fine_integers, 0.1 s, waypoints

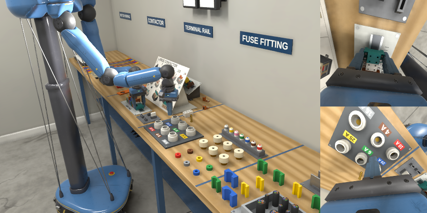R 596 -330 970, 0 0 -100, -98 18 0, 0. L 385 -14 890, 0 0 -100, -88 -48 0, 53. Base. Camera 679 -1817 1623, -8 92 -38, 100 5 -8
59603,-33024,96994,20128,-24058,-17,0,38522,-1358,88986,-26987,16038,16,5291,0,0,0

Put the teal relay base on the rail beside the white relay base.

59614,-33096,96944,20106,-24097,-22,19,38531,-1359,87961,-27028,16056,-156,4347,16,4,-1
